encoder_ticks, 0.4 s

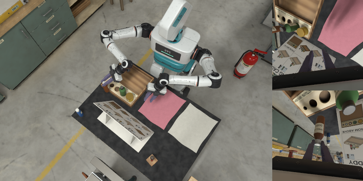R joints 103 44 -92 112 -128 107 -80, 560 -308 205, 57 -51 -64, 67 74 0, 25. L joints 125 29 -107 102 -76 64 -81, 508 45 201, 35 -25 -90, -39 84 -38, 35. Torso joints 272. Base. Camera 1022 340 1698, -32 -25 -91, -52 85 -5
3219,2554,1007,3317,595,3266,1137,25,3465,2384,826,3213,1188,2775,1122,35,272,0,0,2048

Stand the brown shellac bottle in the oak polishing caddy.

3340,2477,883,3418,727,3287,1336,0,3466,2384,827,3213,1189,2775,1122,35,272,0,0,2048
